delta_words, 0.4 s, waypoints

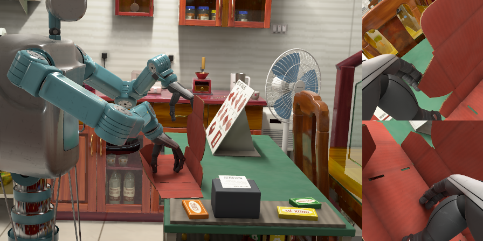R -35 491 1693, -3 100 -1, 89 3 46, 64, tips 15 7 125, 21 87 126, 4 86 125. L 18 344 1857, -4 98 -17, -100 -2 8, 49, tips 15 -14 124, 21 -77 125, 4 -79 125. Base. Camera 510, 1 19 98, 100 -4 0

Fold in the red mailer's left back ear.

R down 11 near 3 tipnear 1 tipleft 2 open 3t500500500i499500499m499506501 L right 75 down 41 away 26 ccw 1 tipright 1 open 1t500500500i499499500 B500500500
